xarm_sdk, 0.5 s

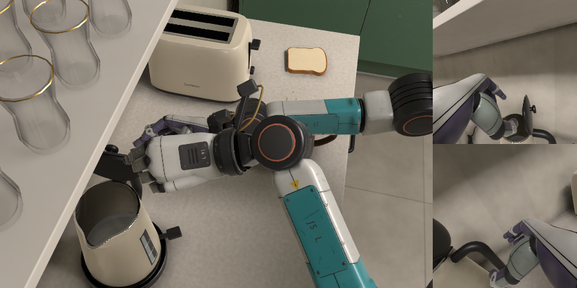R 735 -17 1060, 51 77 -37, 84 -55 1, 70, tips 15 5 122, 21 90 123, 4 90 123, -12 91 120, -28 91 103. L 666 124 1265, 60 -25 -76, -72 -58 -38, 25, tips 15 -17 122, 15 -78 123, 7 -36 87, -8 -31 78, -18 -32 70. Camera 462 499 1846, 15 -58 -80, -97 -25 0
right.set_servo_cartesian([734.8, -17.4, 1060.0, 178.9, -68.0, 57.8])
right.set_gripper_position(637)
right.move_thumb(15.2, 5.4, 121.7)
right.move_index(20.9, 89.9, 122.6)
right.move_middle(4.0, 90.4, 123.0)
right.move_ring(-12.4, 90.7, 119.7)
right.move_little(-28.3, 91.2, 103.5)
left.set_servo_cartesian([666.4, 123.6, 1265.0, -153.5, -32.1, -66.1])
left.set_gripper_position(232)
left.move_thumb(15.0, -16.7, 122.1)
left.move_index(15.1, -78.2, 123.1)
left.move_middle(6.6, -36.2, 87.1)
left.move_ring(-8.4, -31.2, 77.7)
left.move_little(-18.1, -31.9, 70.4)

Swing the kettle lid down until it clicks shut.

right.set_servo_cartesian([746.6, -0.5, 1056.6, 180.9, -65.4, 55.5])
right.set_gripper_position(543)
right.move_thumb(15.2, 11.5, 121.7)
right.move_index(20.9, 83.2, 122.6)
right.move_middle(4.0, 83.3, 123.0)
right.move_ring(-12.4, 84.1, 119.7)
right.move_little(-27.3, 85.0, 105.6)
left.set_servo_cartesian([676.1, 115.9, 1260.2, -153.7, -28.3, -67.4])
left.set_gripper_position(216)
left.move_thumb(15.1, -19.3, 121.6)
left.move_index(15.1, -75.7, 123.1)
left.move_middle(6.6, -36.3, 86.2)
left.move_ring(-8.6, -31.2, 77.2)
left.move_little(-17.3, -32.1, 70.7)
